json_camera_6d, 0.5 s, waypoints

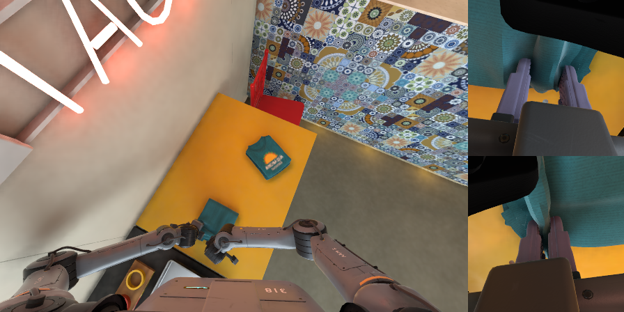R -65 416 858, 2 27 96, 44 -87 23, 11. L -177 365 868, 3 27 96, -45 87 -23, 33. Base. Camera 1766, 0 -31 -95
{"right": {"position": [-0.065, 0.416, 0.858], "rotation": [-0.896, -0.422, 0.137, 0.443, -0.865, 0.234], "gripper": 0.011}, "left": {"position": [-0.177, 0.365, 0.868], "rotation": [0.895, 0.422, -0.144, -0.445, 0.865, -0.230], "gripper": 0.033}, "base": [0.000, 0.000, 0.000]}

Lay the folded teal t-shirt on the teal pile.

{"right": {"position": [-0.063, 0.417, 0.860], "rotation": [-0.896, -0.421, 0.140, 0.443, -0.866, 0.233], "gripper": 0.008}, "left": {"position": [-0.182, 0.365, 0.864], "rotation": [0.895, 0.424, -0.140, -0.445, 0.867, -0.222], "gripper": 0.044}, "base": [0.000, 0.000, 0.000]}
